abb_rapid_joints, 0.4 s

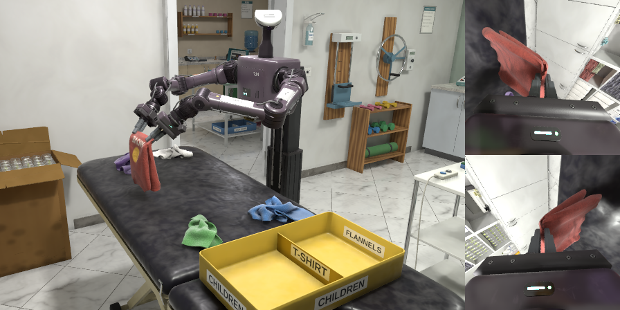R joints 68 44 -65 93 -48 -30 22, 686 -124 1100, 72 28 -64, -68 6 -73, 7. L joints 69 30 -65 83 -47 -28 14, 699 26 1101, 66 -39 -64, 67 -6 74, 8. Torso joints 812. Base. Camera 1451 1521 1576, -59 -75 -31, -79 62 2
T_ROB_R: MoveAbsJ [67.9,43.6,-64.8,93.3,-47.6,-29.8,21.8], vmax, fine, tool0;
T_ROB_R: g_MoveTo 7.1;
T_ROB_L: MoveAbsJ [69.3,29.9,-64.7,83.5,-47.5,-28.2,14.3], vmax, fine, tool0;
T_ROB_L: g_MoveTo 7.5;
Set_torso [812.5];
Set_base [0.0,0.0,0.0];

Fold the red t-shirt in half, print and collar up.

T_ROB_R: MoveAbsJ [69.1,39.8,-65.6,82.7,-40.7,-26.6,13.1], vmax, fine, tool0;
T_ROB_R: g_MoveTo 5.7;
T_ROB_L: MoveAbsJ [71.6,23.4,-66.2,69.8,-40.5,-23.8,5.6], vmax, fine, tool0;
T_ROB_L: g_MoveTo 5.7;
